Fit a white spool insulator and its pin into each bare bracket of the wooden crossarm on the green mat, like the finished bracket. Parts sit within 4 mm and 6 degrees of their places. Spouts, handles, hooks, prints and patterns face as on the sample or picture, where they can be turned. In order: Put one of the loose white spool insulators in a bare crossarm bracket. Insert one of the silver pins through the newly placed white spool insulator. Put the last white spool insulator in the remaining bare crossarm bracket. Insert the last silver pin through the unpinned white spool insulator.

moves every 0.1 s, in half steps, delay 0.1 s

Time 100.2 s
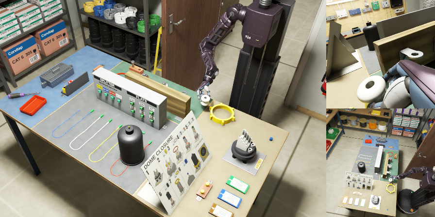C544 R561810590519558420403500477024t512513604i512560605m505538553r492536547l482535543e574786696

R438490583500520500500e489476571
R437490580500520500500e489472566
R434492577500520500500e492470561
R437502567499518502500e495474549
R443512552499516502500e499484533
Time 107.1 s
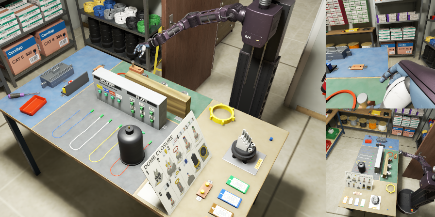C544 R454800693446571454436500576033t513508604i512571605m505537562r492534556l482533550e552751725

R474534476t500505500i500495500
R473536473t500505500i501495500r500500499
R477532475t501517497i502483497m500500498r500500498l500500499
R483524480t500504499i501495499m500500501r500500499l501500500
R492512489t499496500i499505500m500500501r500500501l500500501
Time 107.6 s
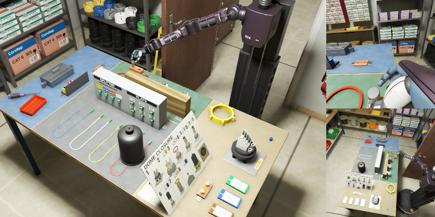C544 R448809687446571454435500576013t513521603i514556604m505537561r492534554l482533549e549758711

Rt499491501
R503498499t500495501
hold
hold
R502498496
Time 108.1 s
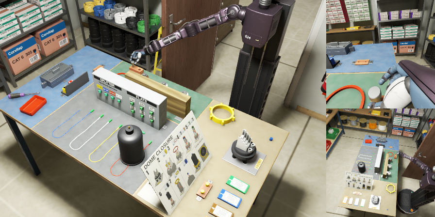C544 R447810686446571454435500576024t513514604i512565605m505537562r492534556l482533550e548759706

R502498492
hold
hold
R503498499
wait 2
Rt500506500i500496500
hold
